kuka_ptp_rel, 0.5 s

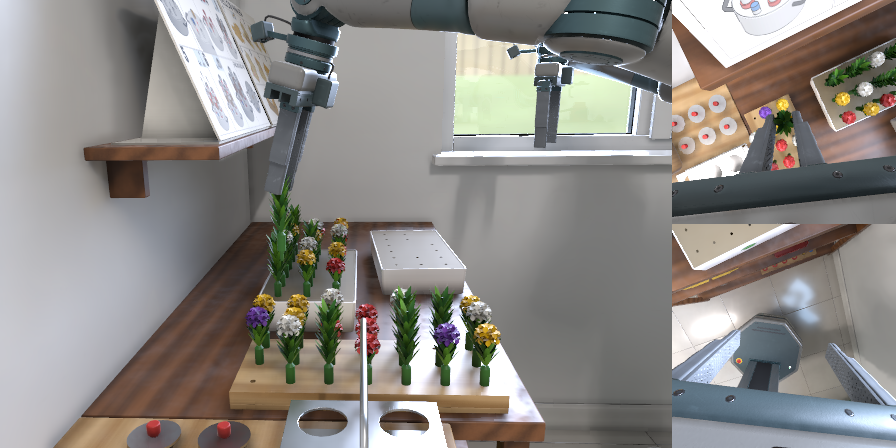R joints 107 28 -82 128 -68 93 -79, 412 -77 302, 0 0 -100, 0 -100 0, 128. L joints 116 67 -109 79 92 -82 21, 659 608 282, 27 6 -96, 19 -98 -1, 25. Torso joints 656. Base. Camera 201 1231 401, 49 -84 -23, -86 -50 -1

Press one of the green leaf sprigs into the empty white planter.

R: PTP_REL {A1 0.12, A2 -0.06, A3 0.07, A4 -0.05, A5 0.15, A6 0.05, A7 0.03}
L: PTP_REL {A1 -0.54, A2 -7.28, A3 -0.08, A4 8.13, A5 0.99, A6 2.14, A7 10.34}
L: GRIP(21.5)
SET_torso({t1 -1.0})
